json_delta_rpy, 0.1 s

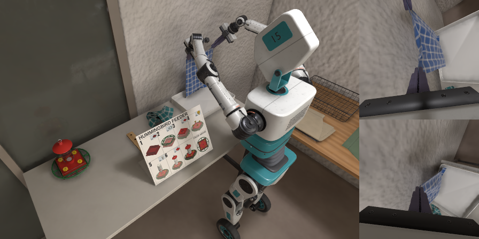R 720 -259 365, 57 28 -78, -81 1 -59, 2. L 725 -26 353, 56 -30 -78, -81 1 -59, 2. Base. Camera -314 923 1120, 56 -46 -69, -64 -77 0

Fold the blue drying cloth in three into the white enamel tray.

{"right": {"position": {"x": -3.7, "y": 0.2, "z": -3.4}, "grip": 0.00}, "left": {"position": {"x": -3.9, "y": -0.2, "z": -3.6}, "grip": 0.00}}
